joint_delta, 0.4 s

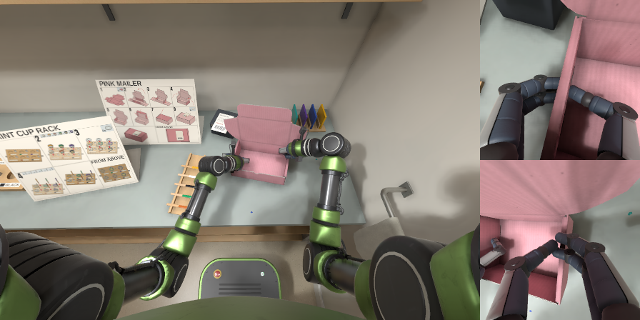R joints 11 4 113 50 -94 91, 561 -204 109, 42 10 -90, -8 -99 -15, 0, tips 0 -12 144, 12 1 146, -12 -6 141. L joints -18 2 96 35 -57 77, 603 24 19, 68 -2 -74, -9 -99 -5, 5, tips 0 18 128, 12 -3 129, -12 -4 128. Torso joints 629. Base. Head 0 58. Camera 102 -1 800, 53 0 -85, 0 -100 0

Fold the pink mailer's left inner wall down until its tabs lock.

R499521470496503491501t500502499i500500500m500514505 L507499493503502491495t500490496i500503498m500502499 B500500500
